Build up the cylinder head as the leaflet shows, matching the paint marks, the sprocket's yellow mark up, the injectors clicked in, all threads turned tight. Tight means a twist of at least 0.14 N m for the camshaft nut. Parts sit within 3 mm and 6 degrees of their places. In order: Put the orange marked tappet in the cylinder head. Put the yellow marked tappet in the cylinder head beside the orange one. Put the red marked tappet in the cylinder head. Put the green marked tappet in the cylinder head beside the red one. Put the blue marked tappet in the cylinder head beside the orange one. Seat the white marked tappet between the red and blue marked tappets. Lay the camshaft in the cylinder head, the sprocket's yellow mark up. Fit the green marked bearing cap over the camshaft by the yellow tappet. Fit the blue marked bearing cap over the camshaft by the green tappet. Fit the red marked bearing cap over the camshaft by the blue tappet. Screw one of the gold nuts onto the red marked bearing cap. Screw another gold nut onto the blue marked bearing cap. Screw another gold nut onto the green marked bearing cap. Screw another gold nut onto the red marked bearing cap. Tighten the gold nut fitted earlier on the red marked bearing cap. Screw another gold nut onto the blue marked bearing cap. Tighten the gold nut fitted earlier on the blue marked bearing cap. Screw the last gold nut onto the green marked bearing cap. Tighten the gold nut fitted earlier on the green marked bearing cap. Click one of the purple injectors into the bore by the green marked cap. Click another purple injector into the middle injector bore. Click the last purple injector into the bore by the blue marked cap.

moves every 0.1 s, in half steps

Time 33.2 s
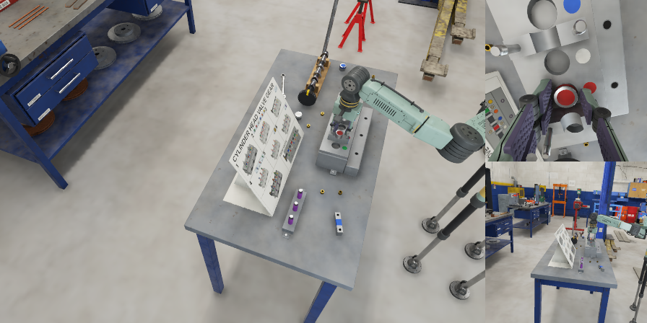C553 R586747472500600500580500439037e657703419

R500470500
R500438500
R502414500e504456519
R501412504500500500509e503454523
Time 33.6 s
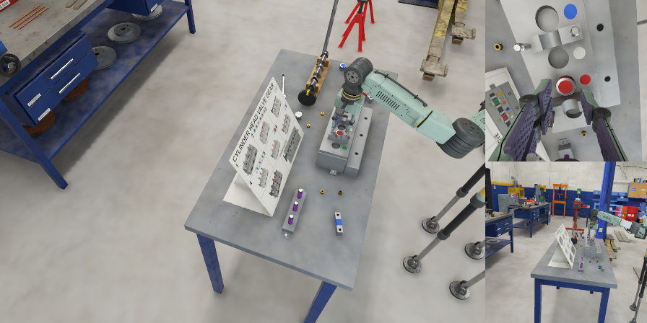C553 R586736472500600500580500439037e657698421

R507430522500496500500e500460525
R514456544500492500500
R525476578500490500500
R532490606500486500500e482484541
